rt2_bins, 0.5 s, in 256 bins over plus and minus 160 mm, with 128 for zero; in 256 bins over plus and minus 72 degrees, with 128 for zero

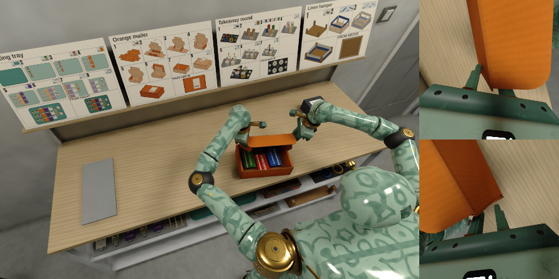R 591 -60 166, 15 25 -96, 94 -34 6, 24. L 609 164 172, 11 -27 -96, -87 44 -23, 35. Base. Camera 11 435 1007, 60 -10 -79, -17 -98 -1

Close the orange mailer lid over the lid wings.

0 118 128 120 127 118 125 199 119 129 120 127 118 131 177 128 128 128
